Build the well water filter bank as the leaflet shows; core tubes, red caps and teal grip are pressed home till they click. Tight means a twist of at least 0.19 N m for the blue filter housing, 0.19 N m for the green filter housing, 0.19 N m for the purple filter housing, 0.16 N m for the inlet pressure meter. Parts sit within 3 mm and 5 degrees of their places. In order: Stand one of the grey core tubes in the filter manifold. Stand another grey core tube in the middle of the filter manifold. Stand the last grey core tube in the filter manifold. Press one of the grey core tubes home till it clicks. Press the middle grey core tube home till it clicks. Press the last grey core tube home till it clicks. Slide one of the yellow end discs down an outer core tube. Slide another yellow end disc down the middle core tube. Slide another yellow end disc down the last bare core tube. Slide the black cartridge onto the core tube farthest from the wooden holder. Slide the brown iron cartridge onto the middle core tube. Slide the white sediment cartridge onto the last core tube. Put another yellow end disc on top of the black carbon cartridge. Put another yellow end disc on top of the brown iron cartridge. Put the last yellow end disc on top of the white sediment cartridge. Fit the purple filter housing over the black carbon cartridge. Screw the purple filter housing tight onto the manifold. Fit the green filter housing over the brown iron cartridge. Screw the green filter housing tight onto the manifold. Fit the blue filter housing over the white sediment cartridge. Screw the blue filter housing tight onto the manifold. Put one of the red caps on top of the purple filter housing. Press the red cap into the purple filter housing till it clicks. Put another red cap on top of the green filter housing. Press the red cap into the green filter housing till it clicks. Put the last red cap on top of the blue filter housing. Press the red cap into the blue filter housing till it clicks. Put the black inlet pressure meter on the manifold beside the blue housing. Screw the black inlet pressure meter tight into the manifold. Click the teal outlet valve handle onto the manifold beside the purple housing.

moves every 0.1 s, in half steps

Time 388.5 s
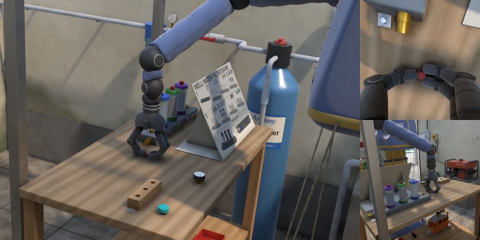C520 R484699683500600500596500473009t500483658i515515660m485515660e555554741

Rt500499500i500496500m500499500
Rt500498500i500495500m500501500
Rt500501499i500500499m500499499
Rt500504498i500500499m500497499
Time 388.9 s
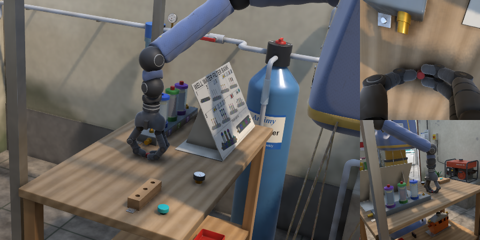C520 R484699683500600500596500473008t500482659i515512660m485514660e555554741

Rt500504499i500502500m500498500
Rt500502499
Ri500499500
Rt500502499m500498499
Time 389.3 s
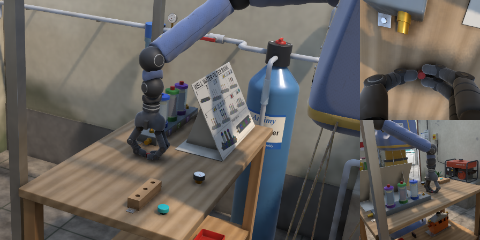C520 R484699683500600500596500473007t500484658i515514660m485513660e555554741

Ri500498499
Rt500503499i500498499m500497499
hold
R500488497
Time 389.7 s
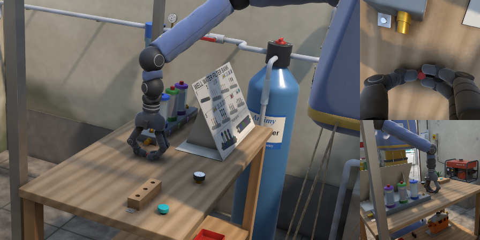C520 R484699683500600500596500473006t500484658i515513659m485513660e555554741

R501474499i500498499
R501452504i500497499
R502436511e505458514
R504420526500502500500t500503499m500497498
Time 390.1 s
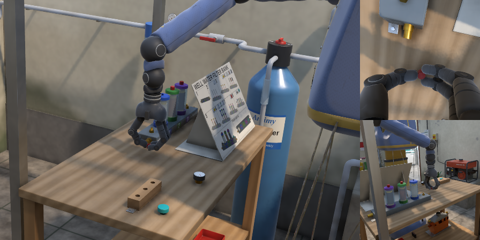C520 R485688685499600500596501473006t500484658i515512659m485513660e556548743

R506414543500504500500m500496498
R510414561500506497500
R511422571500506497500t500504498i500497499
R509430578500506500500
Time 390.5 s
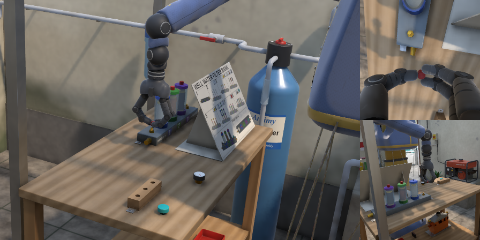C520 R486673697500600500595500469005t500484658i515512659m485512660e564537752

R512436584500506500500
R513438588501508499500e547460533
R513442588501508499500e544460530
R511444587501506499500
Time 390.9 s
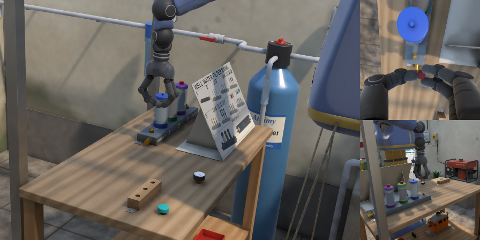C520 R489661716500600500593500464005t500485658i515512660m485512660e576528759

R510444588500506500500
R511444590
R513448586501504499500
R510472561
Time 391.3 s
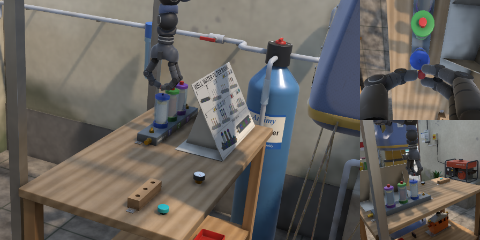C520 R492650735500600500592500461005t500485658i515512660m485512660e587522765

R504498534501502499500
R502516511
R501518501
R502512496
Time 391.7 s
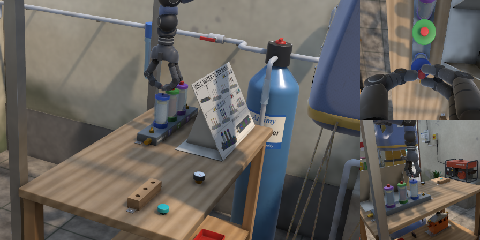C520 R492652740500600500592500460005t500485658i515512660m485512660e588523766

R502504496
R502500496e497500500
Re496500498
hold
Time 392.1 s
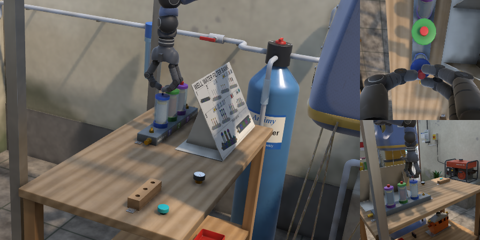C520 R493653740500600500592500460005t500485658i515512660m485512660e588523765

R500496497
hold
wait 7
R501500499
R501502499
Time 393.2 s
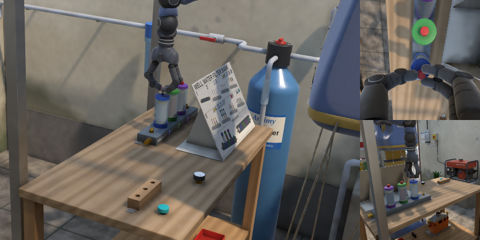C520 R492653740500600500592500460005t500485658i515512660m485512660e588523765

R501506499
R501508499
R503510497
R502508496
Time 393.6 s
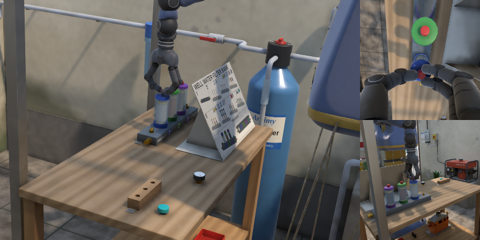C520 R493655740500600500592500460005t500485658i515512660m485512660e587524765

R502508496
R501508499
R501508499
R501506499
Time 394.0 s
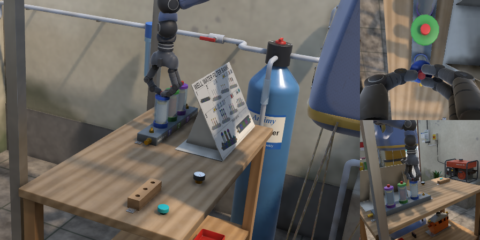C520 R492658740500600500592500460005t500485658i515512659m485512659e587526765

hold
R501496499
hold
hold
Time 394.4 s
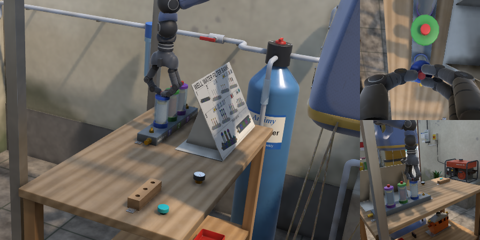C520 R492658740500600500592500460005t500485658i515512659m485512659e587526765

hold
hold
hold
R503496497501500499500t500502499i500499499m500498499
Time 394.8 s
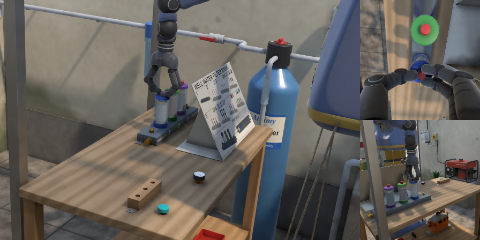C520 R492658740500600500592500460005t500485658i515512659m485512659e587526765

Rt500501500i500499500m500499500
Rt500499500i500501500m500501500
Rt500498500i500503500m500503500
R501494499t500496500i500504500m500504500
